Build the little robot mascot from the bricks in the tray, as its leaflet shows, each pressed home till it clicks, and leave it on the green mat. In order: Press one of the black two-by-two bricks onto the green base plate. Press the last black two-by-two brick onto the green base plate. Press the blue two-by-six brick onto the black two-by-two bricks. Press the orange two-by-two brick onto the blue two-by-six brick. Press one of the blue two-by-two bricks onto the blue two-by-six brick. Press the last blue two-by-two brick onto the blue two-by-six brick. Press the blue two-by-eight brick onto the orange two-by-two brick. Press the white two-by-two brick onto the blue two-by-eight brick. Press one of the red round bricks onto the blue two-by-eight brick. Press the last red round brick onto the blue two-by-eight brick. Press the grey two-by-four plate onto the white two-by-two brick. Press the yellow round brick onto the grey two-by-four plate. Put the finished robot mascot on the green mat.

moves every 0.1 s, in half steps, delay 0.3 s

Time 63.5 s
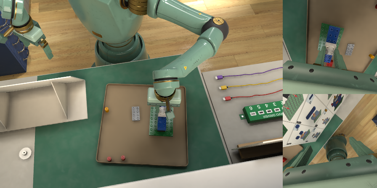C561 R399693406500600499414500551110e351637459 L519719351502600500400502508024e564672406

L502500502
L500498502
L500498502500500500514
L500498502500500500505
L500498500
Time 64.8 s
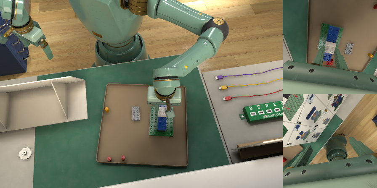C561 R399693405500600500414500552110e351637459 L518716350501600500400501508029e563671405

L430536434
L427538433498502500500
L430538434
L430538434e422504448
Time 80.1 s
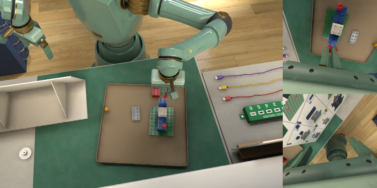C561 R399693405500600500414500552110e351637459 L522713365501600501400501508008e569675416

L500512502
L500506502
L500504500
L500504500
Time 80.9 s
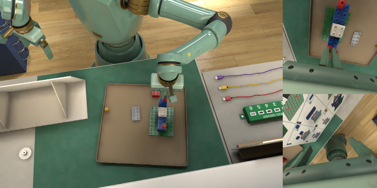C561 R399694405500600500414500552110e351637459 L522718365501600501400501508008e570675417

hold
hold
hold
L500502502
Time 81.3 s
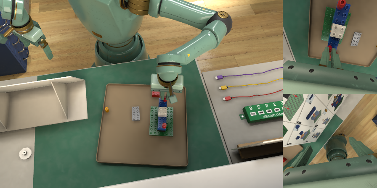C561 R399693405500600500414500552110e351637459 L522719365501600500400501508008e570675417

L500498502
hold
L500498500500500500514
L500496500500500500506
hold
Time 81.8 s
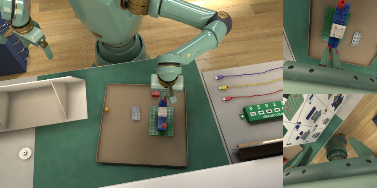C561 R399694405500600500414500552110e351637459 L522719365501600501400501508008e570675417

hold
hold
L500492502
L498480502
L492464502
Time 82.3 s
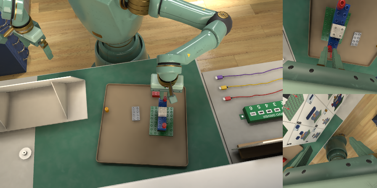C561 R399693405500600500414500552110e351637459 L522719365501600501400501508014e570675417

L482458500
L456488494500496500500
L431526491500492500515
L420548489500492502500
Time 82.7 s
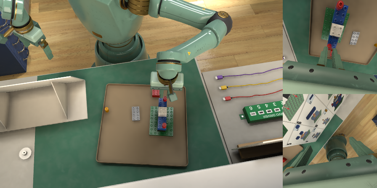C561 R399693405500600500414500552110e351637459 L520713365501600500400501508014e569674415

L422554489500492502500
L427554490498490502500
L431554491498490502500
L446552494498494502500
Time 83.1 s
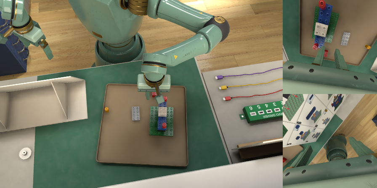C561 R399694405500600500414500552110e351637459 L506719363501600501400501503029e562672404

L465550497498496502500e479496476
L484540499e490498490
L496528499
L500516500
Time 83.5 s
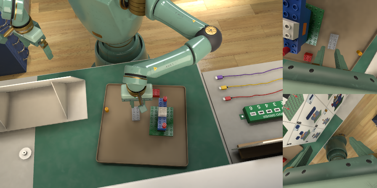C561 R399694405500600500414500552110e351637459 L493731361501600501400501497029e555672395

hold
hold
L504508499
L505518495
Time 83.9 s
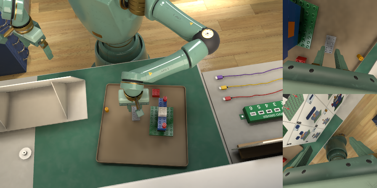C561 R399694405500600500414500552110e351637459 L492737361500600500400500496029e554672395

L503526495
L500526500
L500520502
L500516500
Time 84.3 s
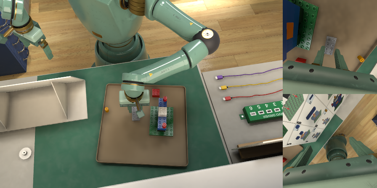C561 R399694405500600500414500552110e351637459 L492739360500600500400500496029e554673395

L500508500
hold
L500502502500498500471
hold
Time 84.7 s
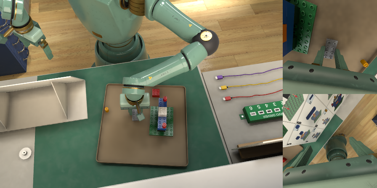C561 R399693405500600500414500552110e351637459 L492743360500600500400500496029e554673394

hold
hold
hold
hold
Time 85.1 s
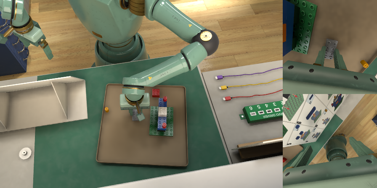C561 R399694405500600500414500552110e351637459 L492743360501600500400501495024e554673394

L500488500
L500472500
L502450502
L508434500500502500500
L525424493500504500500
L542422487502506498500
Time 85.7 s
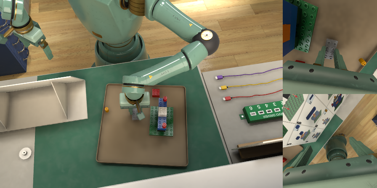C561 R399694405500600500414500552110e351637459 L492738360500600500400500495024e555673395

L558428482502508498500
L567436478502510498500
L573442477502510498500
L571450478500508498500
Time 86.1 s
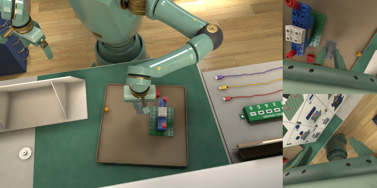C561 R399694405500600500414500552110e351637459 L501722357500600500400500500024e559671400

L561474480500506498500
L548496484500506498500
L527514491
L509520496500500498500
